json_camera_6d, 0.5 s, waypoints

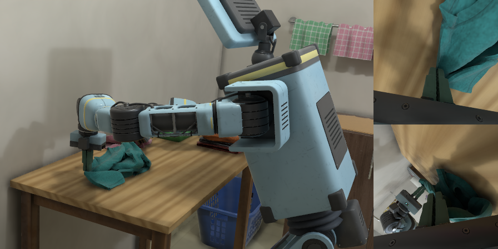R -236 74 1933, -45 57 -69, 53 79 31, 2. L -338 146 1708, -8 96 26, 97 13 -20, 2. Base. Camera 1461, 8 -96 -26
{"right": {"position": [-0.236, 0.074, 1.933], "rotation": [-0.722, 0.223, 0.655, 0.526, 0.792, 0.310], "gripper": 0.002}, "left": {"position": [-0.338, 0.146, 1.708], "rotation": [0.226, -0.233, 0.946, 0.971, 0.130, -0.200], "gripper": 0.002}, "base": [0.000, 0.000, 0.000]}

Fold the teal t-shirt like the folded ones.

{"right": {"position": [-0.249, 0.093, 1.954], "rotation": [-0.776, 0.171, 0.607, 0.486, 0.775, 0.403], "gripper": 0.001}, "left": {"position": [-0.355, 0.158, 1.721], "rotation": [0.268, -0.226, 0.936, 0.960, 0.147, -0.239], "gripper": 0.001}, "base": [0.000, 0.000, 0.000]}
